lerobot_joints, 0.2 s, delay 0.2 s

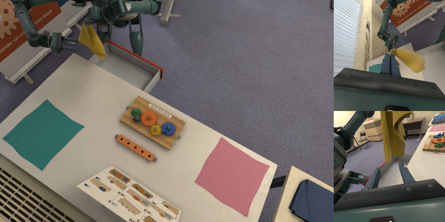R joints 99 69 -101 96 -11 65 -87, 445 -189 980, -5 97 -24, 100 5 0, 52. L joints 113 10 -74 45 -38 88 -110, 502 -57 1191, -20 -81 -56, -39 59 -71, 3. Torso joints 255. Base. Camera 1345 231 1955, -42 8 -90, 6 100 6
{"right_j1.pos": 98.6, "right_j2.pos": 68.7, "right_j3.pos": -101.0, "right_j4.pos": 96.5, "right_j5.pos": -11.1, "right_j6.pos": 65.3, "right_j7.pos": -87.4, "right_grip.pos": 47, "left_j1.pos": 113.0, "left_j2.pos": 9.7, "left_j3.pos": -73.6, "left_j4.pos": 45.5, "left_j5.pos": -38.5, "left_j6.pos": 87.8, "left_j7.pos": -109.8, "left_grip.pos": 3, "t1.pos": 255.0, "forward.pos": 0.0, "left.pos": 0.0, "turn_left.pos": 0.0}

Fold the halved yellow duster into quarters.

{"right_j1.pos": 98.2, "right_j2.pos": 67.4, "right_j3.pos": -100.7, "right_j4.pos": 96.5, "right_j5.pos": -11.0, "right_j6.pos": 65.4, "right_j7.pos": -87.6, "right_grip.pos": 47, "left_j1.pos": 113.0, "left_j2.pos": 9.7, "left_j3.pos": -73.6, "left_j4.pos": 45.5, "left_j5.pos": -38.5, "left_j6.pos": 87.8, "left_j7.pos": -109.9, "left_grip.pos": 5, "t1.pos": 255.0, "forward.pos": 0.3, "left.pos": 0.1, "turn_left.pos": 0.0}
